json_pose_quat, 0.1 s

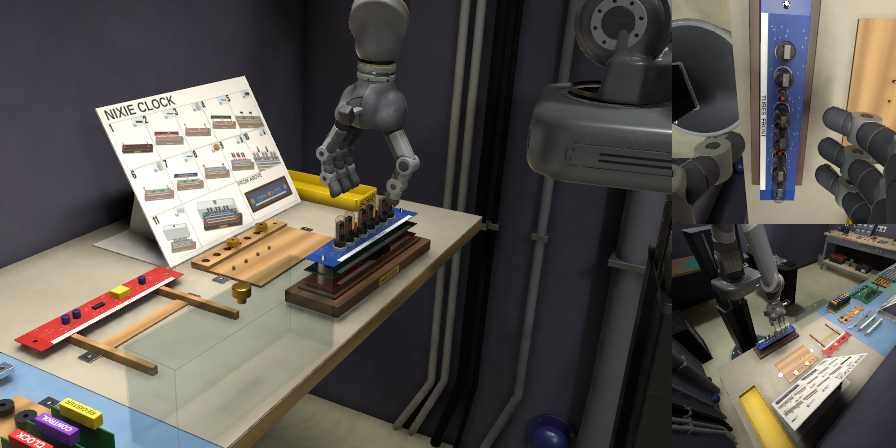R 418 -23 167, 3 -1 -100, 97 -25 3, 67, tips 0 -48 176, 30 43 178, 0 42 178, -30 43 178. Base. Camera 135 1078 541, 27 -89 -36, -95 -30 3
{"arm": {"position": [0.418, -0.023, 0.167], "rotation": [0.013, 0.792, 0.611, 0.010], "gripper": 0.067, "thumb": [0.000, -0.048, 0.176], "index": [0.030, 0.043, 0.178], "middle": [0.000, 0.042, 0.178], "ring": [-0.030, 0.043, 0.178]}, "base": [0.000, 0.000, 0.000]}

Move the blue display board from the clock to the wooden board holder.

{"arm": {"position": [0.418, -0.023, 0.148], "rotation": [0.012, 0.791, 0.612, 0.010], "gripper": 0.060, "thumb": [0.000, -0.042, 0.175], "index": [0.030, 0.039, 0.178], "middle": [0.000, 0.039, 0.178], "ring": [-0.030, 0.039, 0.178]}}
